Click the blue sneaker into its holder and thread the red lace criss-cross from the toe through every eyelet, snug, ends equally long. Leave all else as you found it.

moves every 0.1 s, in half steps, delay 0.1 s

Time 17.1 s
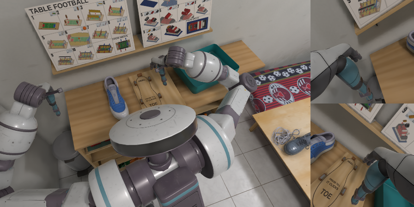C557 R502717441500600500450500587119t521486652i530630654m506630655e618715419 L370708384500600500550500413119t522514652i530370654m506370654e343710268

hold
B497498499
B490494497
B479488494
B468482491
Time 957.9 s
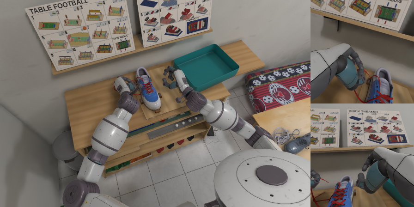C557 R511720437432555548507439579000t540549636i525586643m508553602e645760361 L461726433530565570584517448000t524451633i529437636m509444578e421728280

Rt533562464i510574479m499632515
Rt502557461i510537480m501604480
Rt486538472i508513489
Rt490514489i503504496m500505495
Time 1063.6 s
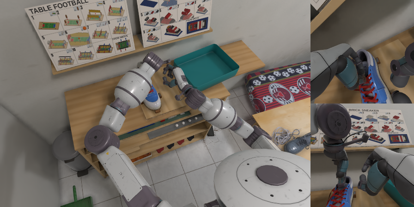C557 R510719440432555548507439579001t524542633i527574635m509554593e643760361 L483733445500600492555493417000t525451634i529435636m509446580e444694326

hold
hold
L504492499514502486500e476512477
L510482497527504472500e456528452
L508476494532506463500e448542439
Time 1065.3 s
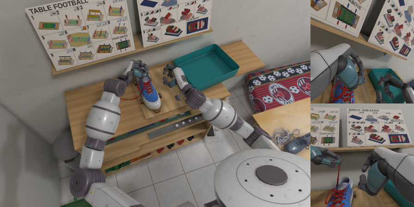C557 R510719440431555548507439579001t524542633i527574635m509554593e643760361 L486706440583543535536507407000t525451634i529435636m509444578e426725292

L497452486532506465500
L498456487532506465500
L498458489531504467500
L496474492521502478500
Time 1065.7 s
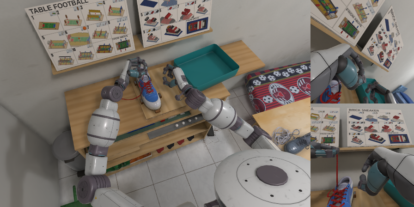C557 R510719440432555548507439579001t524542633i527574635m509554593e643760361 L486694437591514538535519408000t525451634i529435636m509444578e431737288

L499490497
hold
hold
hold
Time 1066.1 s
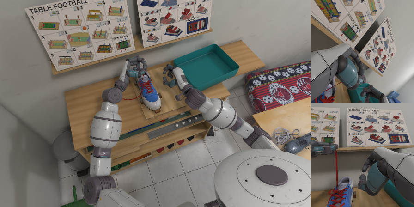C557 R510719440432555548507439579001t524542633i527574635m509554593e643760361 L485692436592505538536522410000t525451634i529435636m509444578e435743288

hold
hold
L501490498501502496500
L503482497502502494500
L505480498502502494500
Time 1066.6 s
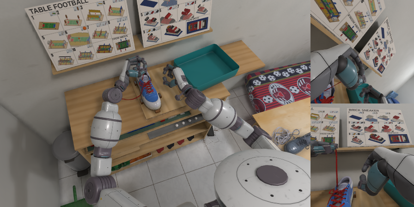C557 R510719440432555548507439579001t524542633i527574635m509554593e643760361 L485690436593503538536522409000t525451634i529435636m509444578e436744288

L503478497502500494500
L503478497502500494500
L504480495502502494500
L503488497
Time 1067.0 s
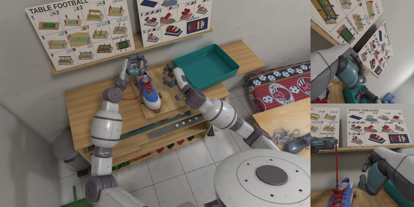C557 R510719440432555548507439579001t524542633i527574635m509554593e643760361 L486686435593499537537522410000t525451634i529435636m509444578e436744289

hold
hold
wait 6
L503486499501500498500
L504474495
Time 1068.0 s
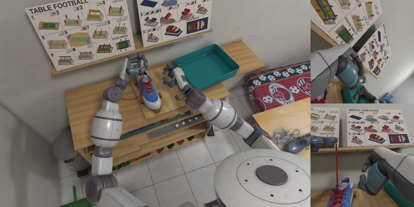C557 R510719440432555548507439579001t524542633i527574635m509554593e643760361 L486685435593498537536522409000t525451634i529435636m509444578e437744290

L504472495501500496500
L504478495
L503484499501500496500
L501486498
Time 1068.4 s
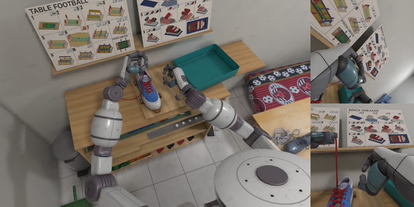C557 R510719440432555548507439579001t524542633i527574635m509554593e643760361 L487680434593496536536522409000t525451634i529435636m509444578e436743290

hold
hold
hold
hold
hold
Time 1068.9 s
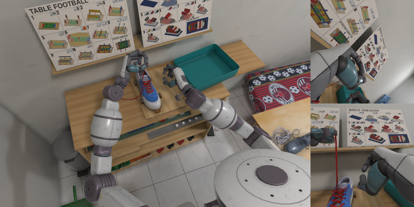C557 R510719440432555548507439579001t524542633i527574635m509554593e643760361 L487678434593495536537522410000t525451634i529435636m509444578e436742290

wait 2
L502496501e496496501
L503492499e496494501
L501492498e496494501
L501492498e496494501
Le497496501
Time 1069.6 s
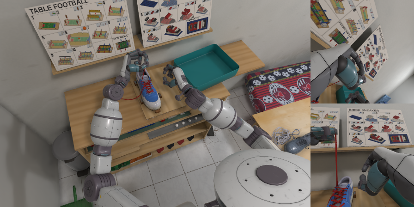C557 R510719440432555548507439579001t524542633i527574635m509554593e643760361 L488677434593495536537522410000t525451634i529435636m509444578e435741291

hold
hold
hold
L469510491490494505500
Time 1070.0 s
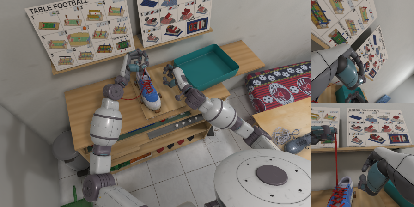C557 R510719440432555548507439579001t524542633i527574635m509554593e643760361 L488676434593495536537522410000t525451634i529435636m509444578e435741291

L438520482480486508500
L422522474475482510500e422428432
L424524475473482511500
L426524480472482513500
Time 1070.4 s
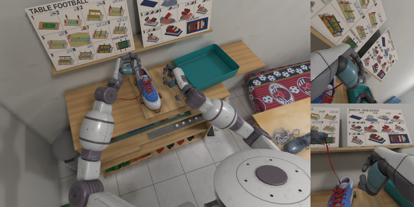C557 R509719440431555548507439579001t524542633i527574635m509554593e643760361 L476681430589505545544511411000t525451634i529435636m509444578e425733282

L428528483474482514500
L430532483474480518500
L429538485473476522500
L428542487473472527500
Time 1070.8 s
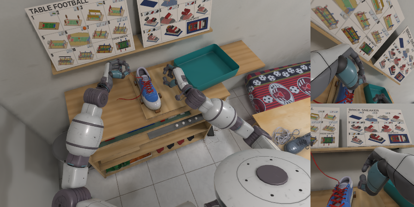C557 R510719440431555548507439579001t524542633i527574635m509554593e643760361 L461688427581524554556500417000t525451634i529435636m509444578e415721272

L429546490474470531500
L432552493473470533500
L437554497473470533500
L442560501472470530500e496480511
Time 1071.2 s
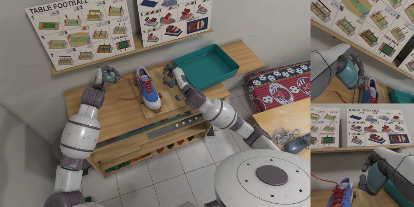C557 R510719440432555548507439579001t524542633i527574635m509554593e643760361 L445700426560550562572500431000t525451634i529435636m509444578e412715267

L449564505471470528500e501482526
L456570510468472525500
L461576514466472524500
L468578518466472524500
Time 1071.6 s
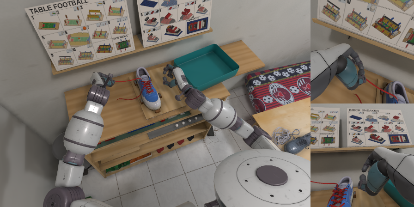C557 R510719440432555548507439579001t524542633i527574635m509554593e643760361 L433714426536572559585501447000t525451634i529435636m509444578e412712271

L473580522467472522500e526496571
L482578527467474520500e531496575
L489578530469476516500e536502577
L499576533473480511500e542506579
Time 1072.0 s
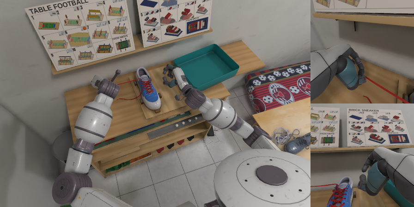C557 R510719440432555548507439579001t524542633i527574635m509554593e643760361 L426731431514588546593504464000t525451634i529435636m509444578e417712284

L504576537476482508500e545508576
L509572539478482509500
L512570538478484509500
L515560535481486506500
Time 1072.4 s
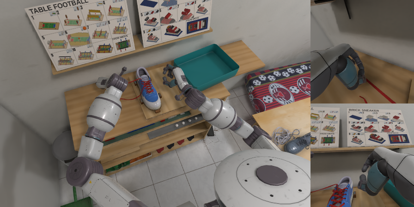C557 R510719440432555548507439579001t524542633i527574635m509554593e642760361 L426747437503595532597504476000t525451634i529435636m509444578e426713299

L516548533485490505500
L520536528490494503500
L520528526493496502500
L519524524493498502500
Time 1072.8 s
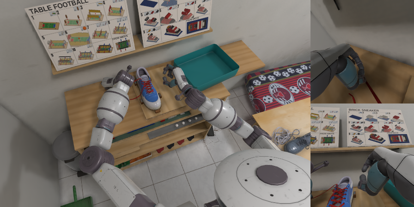C557 R510719440432555548507439579001t524542633i527574635m509554593e643760361 L429756443499597522598505482000t525451634i529435636m509444578e435715311

L519524524493498502500e530494534
L519524524493498502500
L516522521495498502500
L510514512
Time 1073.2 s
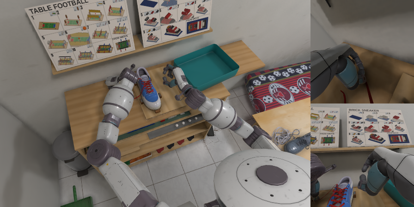C557 R510719440432555548507439579001t524542633i527574635m509554593e643760361 L433762448498598517599505484000t525451634i529435636m509444578e442714319

hold
L500498500500500500500
hold
hold
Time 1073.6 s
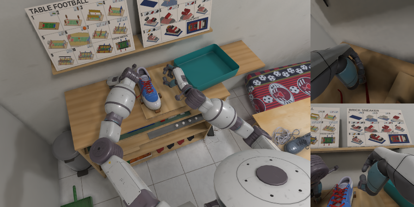C557 R510719440432555548507439579001t524542633i527574635m509554593e643760361 L433763449497599517599505484000t525451634i529435636m509444578e445715321

hold
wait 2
Lt500492496i500508495m500501501
Lt500497497i500502497m500502506
Lt500504499i499494499m500503510
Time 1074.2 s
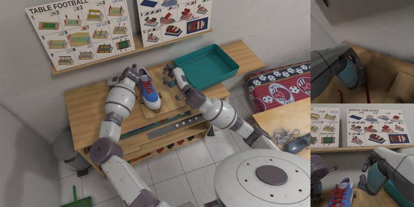C557 R510719440432555548507439579001t524542633i527574635m509554593e643760361 L434763449497599517599505484000t524451634i528435636m509444579e445715321

Lt500507499i499491499m500500509
Lt500508500i498491500m500499508
Lt500505500m500499506
Lt500501500i500499500m500500503
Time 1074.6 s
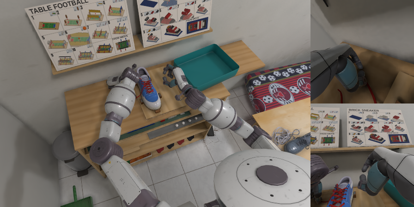C557 R510719440432555548507439579001t524542633i527574635m509554593e643760361 L434763449497599517599505484001t524458633i527426635m509445590e445715321

Lm500500502
hold
hold
hold
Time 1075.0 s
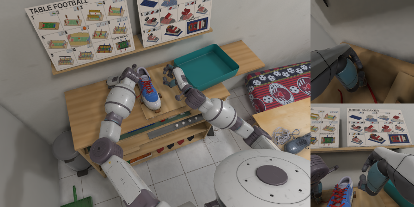C557 R510719440432555548507439579001t524542633i527574635m509554593e643760361 L434763449497599517599505484002t524458633i527426635m509445593e445715321

hold
L498492499500502500500
L495472496500506500500
L492458487498514499500
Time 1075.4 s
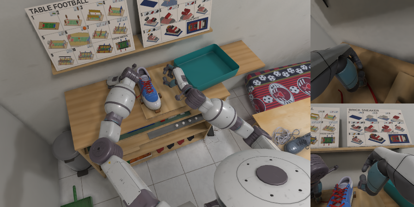C557 R510719440432555548507439579001t524542633i527574635m509554593e643760361 L433761449498599516598505483001t524458633i527426635m509445593e444714321

L493458472496526501500
L496466458495538502500e439488440
L498472446493548502500e430488424
L499480442493550502500e433490421
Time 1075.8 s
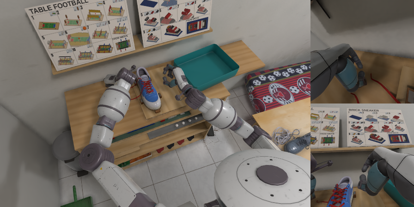C557 R510719440431555548507439579001t524542633i527574635m509554593e643760361 L432753443499599514592506462001t524458633i527426635m509445593e436712313

L503492446493544502500
L505506455493536502500
L510518465494528500500
L515530471496520501500
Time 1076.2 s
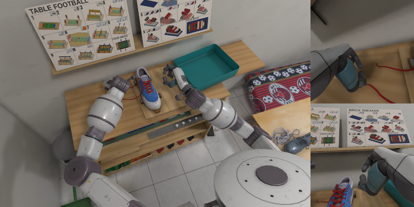C557 R510719440431555548507439579001t524542633i527574635m509554593e643760361 L433752432500600510577506437001t524458633i527426635m509445593e424711299

L515534471497518501500
L511526476497514501500
L505512487
hold
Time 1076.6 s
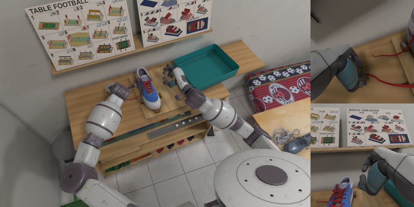C557 R510719440431555548507439579001t524542633i527574635m509554593e643760361 L436757426499600508569506428001t524458633i527426635m509445593e421713292

hold
hold
L502514501497514503500
L504526499494526506500e496498494
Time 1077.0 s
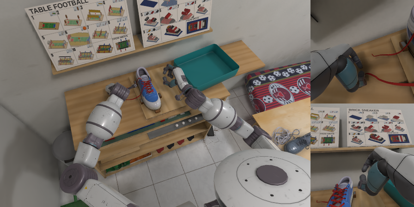C557 R510719440432555548507439579001t524542633i527574635m509554593e643760361 L436758427500600507569506428001t524458633i527426635m509445593e421713292

L503528499494522506500e496496494
L500518500497512503500
L502516501500504500500
L502516501
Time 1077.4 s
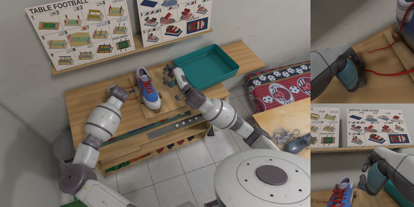C557 R510719440432555548507439579001t524542633i527574635m509554593e643760361 L436763426497600504558505419001t524458633i527426635m509445593e421713291

hold
L500512500i500500501
Lt500498501i500502501
Lt500497501i500504501
hold
Lt500497501i500504501
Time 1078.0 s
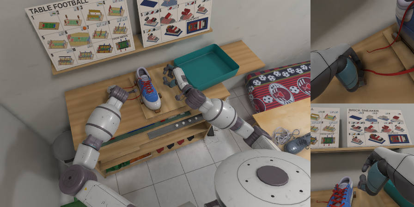C557 R510719440431555548507439579001t524542633i527574635m509554593e643760361 L436763426497600505558506419000t524456632i527428635m509445593e421714291

Lt500497501i500504501
Li500504501
Lt500497501i500504501
Lt500497501
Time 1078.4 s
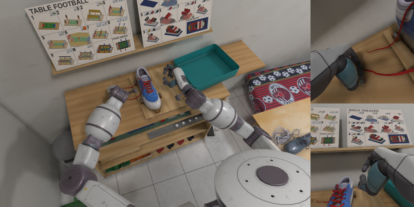C557 R510719440431555548507439579001t524542633i527574635m509554593e643760361 L436763426497600505558506419000t524452633i528433635m509445593e421714291

Lt500496500i500503500
Lt500496500i500504500
Lt500496500
Lt500499499i500501500
Lt501496498i501503499m500500497
